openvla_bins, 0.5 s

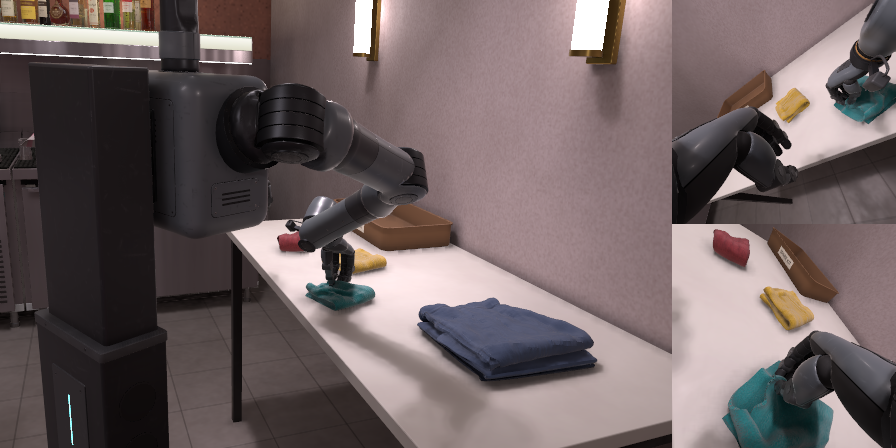R -7 145 1563, -5 97 23, 48 -18 86, 1, tips 17 40 122, 24 58 124, 6 58 124, -13 54 121. L -215 -33 1595, -5 97 25, -82 11 -56, 26, tips 17 -26 124, 25 -68 125, 6 -68 125, -14 -68 121. Base. Camera 1367, 4 -97 -25

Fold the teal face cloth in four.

135 117 131 109 136 141 0 128 128 128 128 127 128 128 128 128 128 128 128 128 128 128 128 128 128 67 128 128 128 128 128 128 128 128 128 128 128 128 128 128 128
